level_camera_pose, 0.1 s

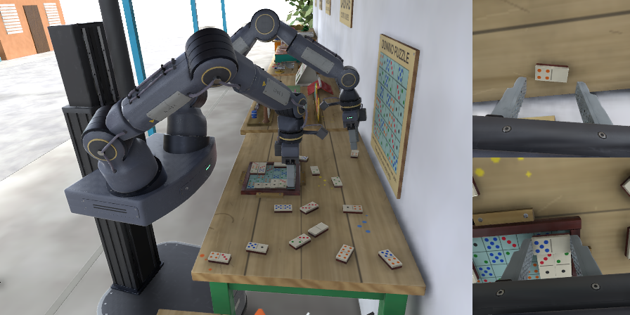R 124 482 901, -1 100 0, -17 0 -99, 46. L 372 468 1101, 14 99 -6, 37 0 93, 61. Base. Camera 518, -3 41 91, 100 8 0
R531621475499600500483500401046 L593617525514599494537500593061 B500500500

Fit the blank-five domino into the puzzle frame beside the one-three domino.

R531622475499600500483500401036
